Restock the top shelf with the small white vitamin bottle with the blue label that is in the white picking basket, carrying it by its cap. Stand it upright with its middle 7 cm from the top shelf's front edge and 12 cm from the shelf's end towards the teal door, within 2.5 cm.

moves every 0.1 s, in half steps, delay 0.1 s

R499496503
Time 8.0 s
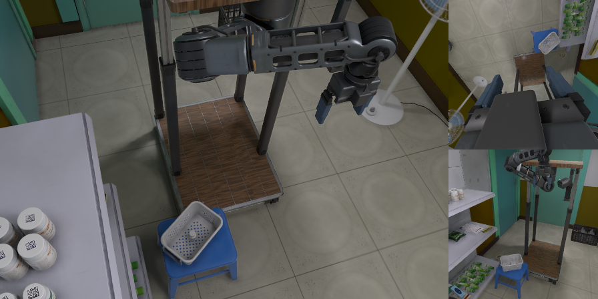C557 R580685397500600501405501469094e494653408

R499502503
R499516503e500520500
R499532503e500536500
R499540503e500544500
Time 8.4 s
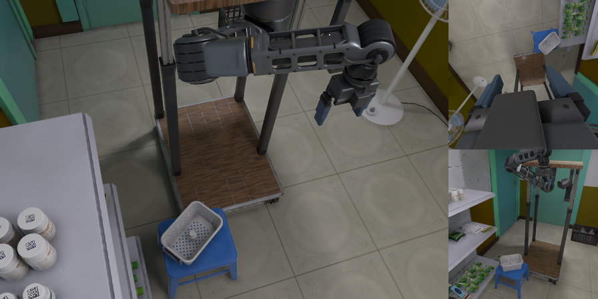C557 R580688397500600501405501469094e494654407

R499532503e502536499
R499516503e502522499
hold
hold
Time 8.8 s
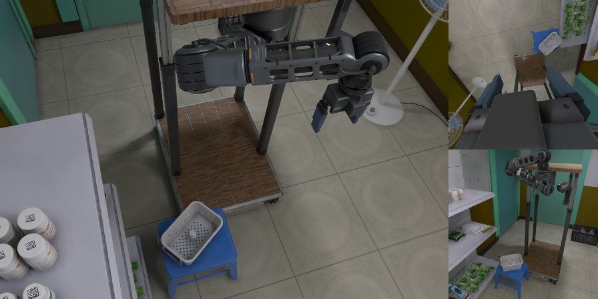C557 R580694397500600501405501469094e494661407

R501498502
hold
hold
R492508502
R482522500
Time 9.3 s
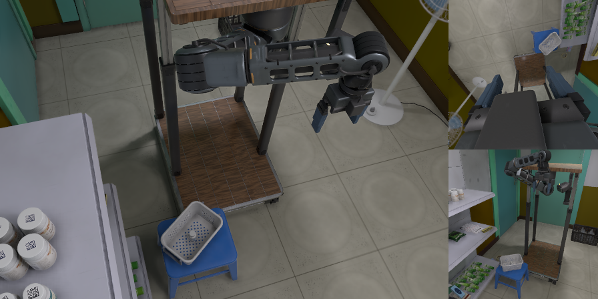C557 R580694396500600501405501469094e494661407

R467544497
R452564496
R441580495497500499500e440556515
R436588495e432562522
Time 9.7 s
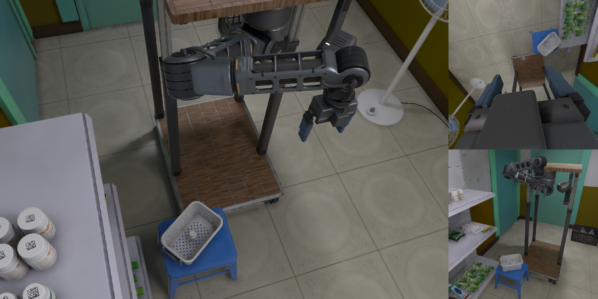C557 R572705395501600500405501469094e487668408

R436590498497500499500e433566526
R436590498496500500500
R436590499495500498500
R436592499495500498500
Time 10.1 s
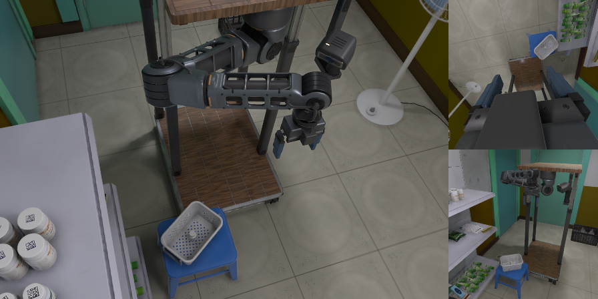C557 R559725394501600498405500469094e473682413

R437592501495500498500e441570547
R438592503496502500500
R438592507495502498500
R441594508493500499500
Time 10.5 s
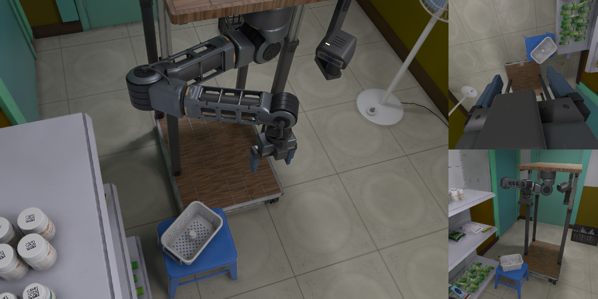C557 R546745394502600494405501470094e461697423

R441592508493500499500
R442594510493500499500e459568573
R442592515493502499500e461566581
R443594516493502499500e468566585
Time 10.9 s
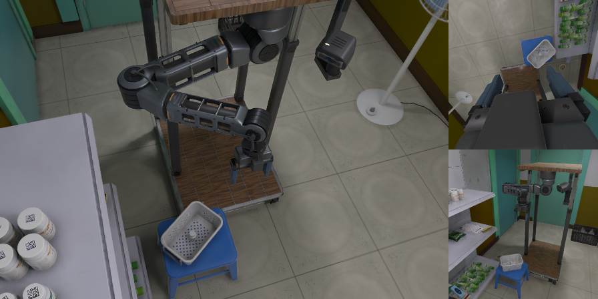C557 R533766395504599489405500470094e451713437

R444592518492500497500e472564594
R446594522492500497500e477562598
R447594523493500499500e483558597
R449594524493500499464e489554596
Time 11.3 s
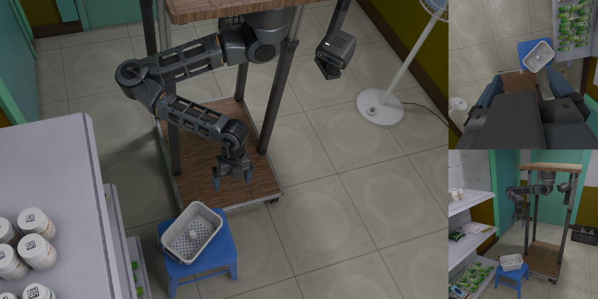C557 R522786399505599484404501471094e445727457

R451594528493500499500e494548596
R451594532493502499500e499544598
R453594536493502499500e505538595
R455592539495500498500
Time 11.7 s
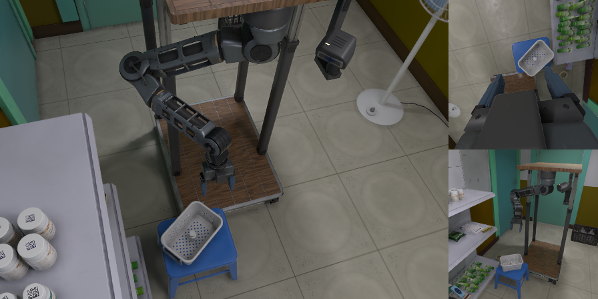C557 R511807404506598479404500471081e443738477

R457594538495500498500
R459594537495500498500
R460598537495502498500e511518555
R463598533495502498500e500496522
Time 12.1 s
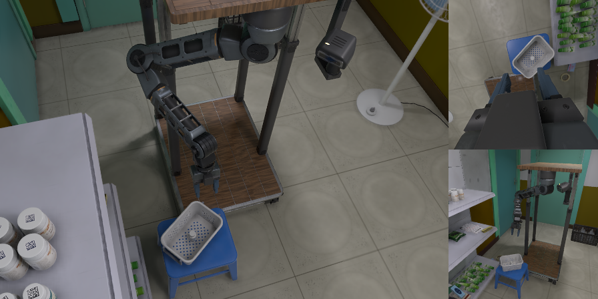C557 R503828412508597475404500471058e446745495

R464598530495500498500e497492504
R465602528e504508503
R469604523497500499500e509524495
R474604518496500500500e515536494
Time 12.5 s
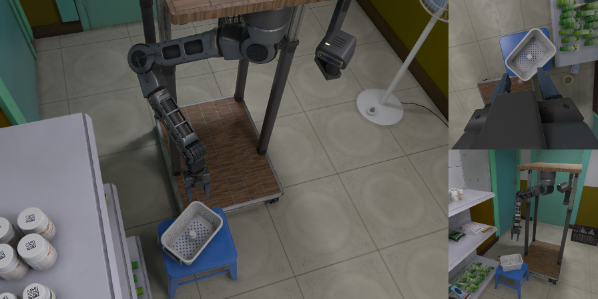C557 R495850417509596472404500472058e447745498

R476606515e521548493
R479606511e528556490
R482608505e531560481
R484608499e535562472
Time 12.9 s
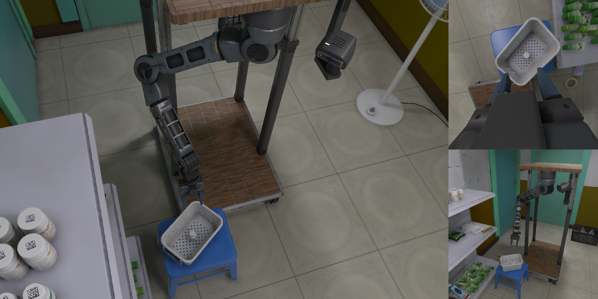C557 R490873420509595470404500472058e451755496

R490610494
R494608489
R497604486
R500596482e555566453
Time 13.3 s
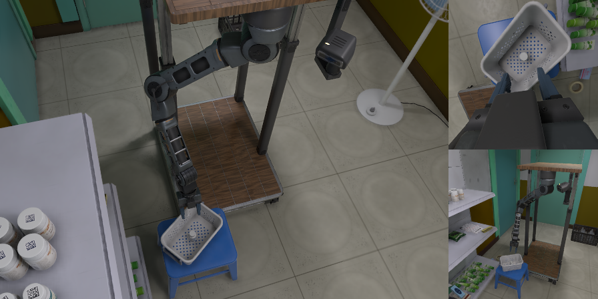C557 R488897418509595470404500472058e459768488

R502576483e554560469
R502552487e544546486
R501528493e529526494
Re512512498
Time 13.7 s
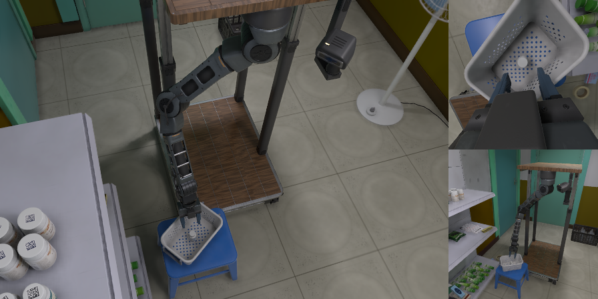C557 R488912414509595470404500472058e469780481

hold
hold
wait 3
R501494502
hold
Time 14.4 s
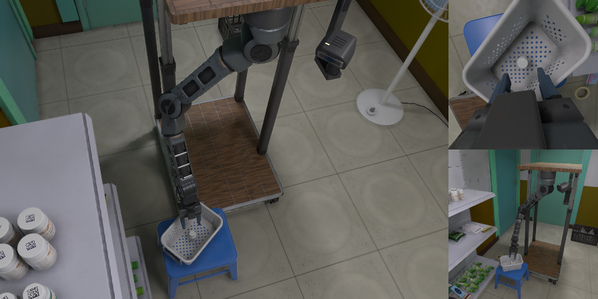C557 R488912414508595470404500472058e471781480

hold
hold
R500512496500500500497e514512493
R502530487e530526484
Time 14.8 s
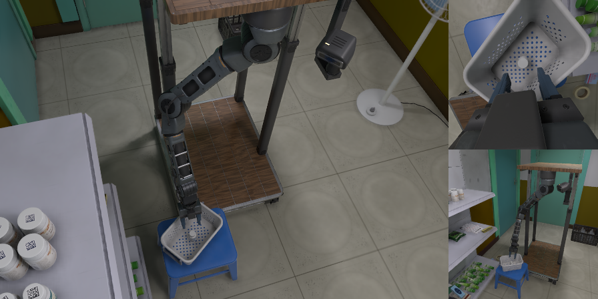C557 R489912414508595470404500472058e471781481

R507546483499502498500e548538470
R506552481e556540460
R505546484500500500497e552534461
R505532488501500502497e541526471
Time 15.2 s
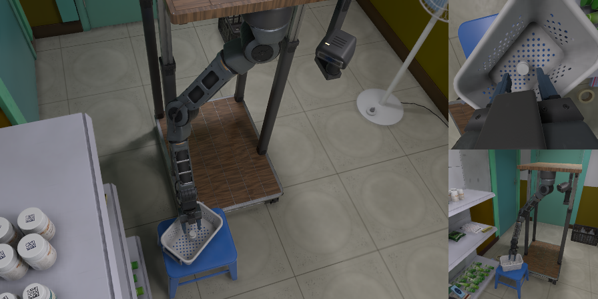C557 R489921411509595470404501473055e479788475

R502514495500500500497e524514485
R501502497500500500497e509504495
R498498501500500500497
R501498502500500500497
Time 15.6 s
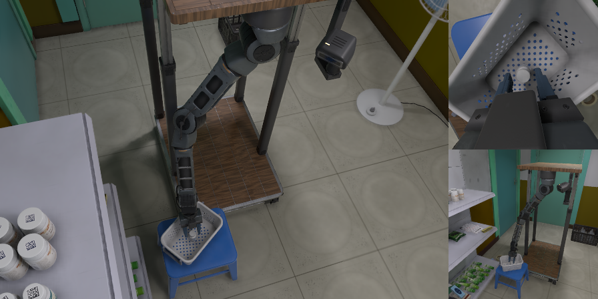C557 R490926409509595471404501473049e485791471

R500498500498500501497
R500496500498500501497
R500496500500500500497
R500496500500500500497
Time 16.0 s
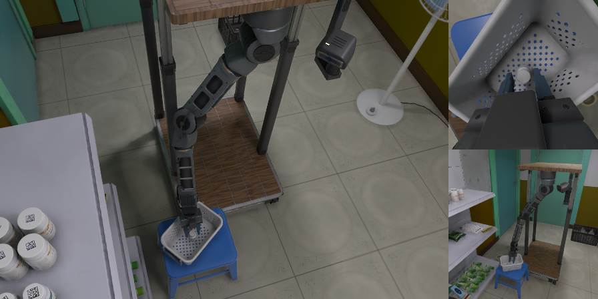C557 R490926409509595470404500473043e485791471

R501498502500500500497
R501498502500500500497
R501496502500500500497
R500496500500500500497
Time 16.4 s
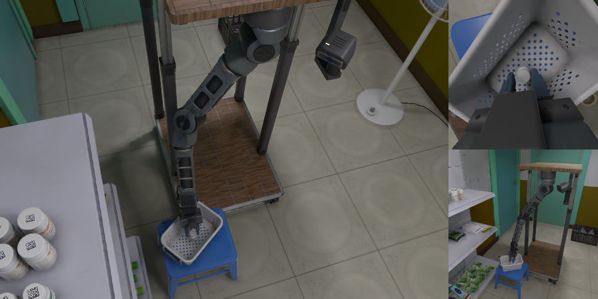C557 R490926409509595470404500473037e485791471

R500496500500500500497
R498498501500500500497
R501498502500500500497
R501496502500500500497
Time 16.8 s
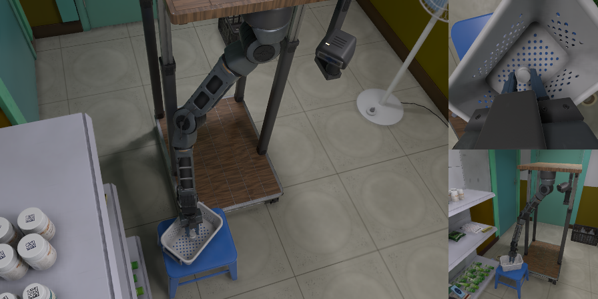C557 R490926409509595471404500473031e485791471

R500496500500500500497
R498496501500500500497
hold
R501498502498500501497
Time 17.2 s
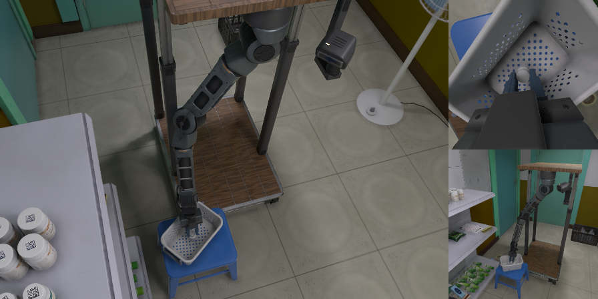C557 R490926409509595471404500473027e485791470

R500498500498500501497
R500496500500500500497
hold
R501498502500500500497
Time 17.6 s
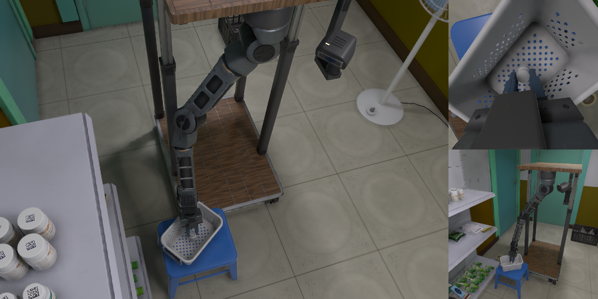C557 R490926409509595470404500473027e485791471

hold
Re493492488
R500496500e487486475
Re486484469
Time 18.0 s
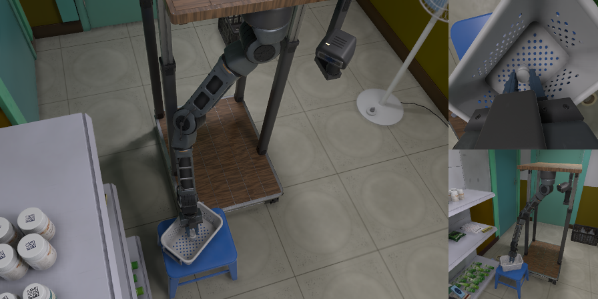C557 R490926409509595470404500473027e484791470

Re490486472
R501488502
R499472503e474486523
R501446502e457478547
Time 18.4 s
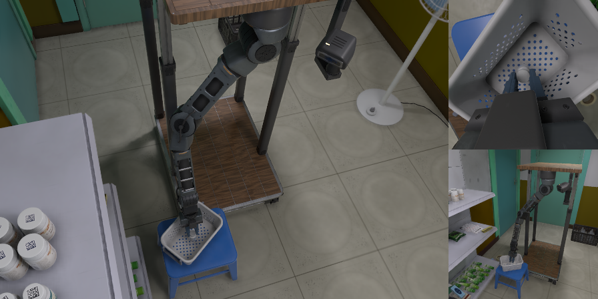C557 R490924409509595471404500473027e482788466

R498418501
R497396499
R497386499
R496382502499502498500
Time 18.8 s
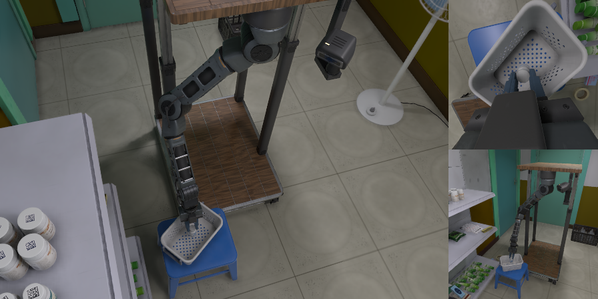C557 R490907409508595471404500473027e471781479

R494380501
R493380499500504500500
R493382499500508500500e455440535
R489382501499514498500e457436529
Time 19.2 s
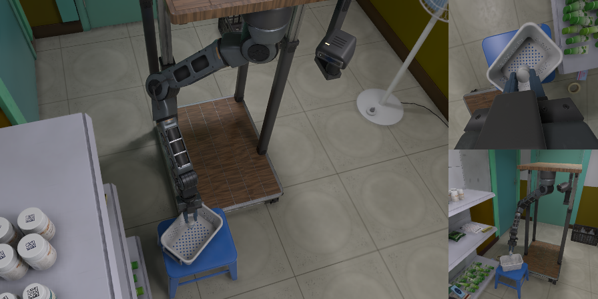C557 R488883409507595470403500475027e460770490

R486382498499518498500e458434524
R483382498500522500500e462432518
R481384499500526500500e464430512
R478384498500530500500e466430513
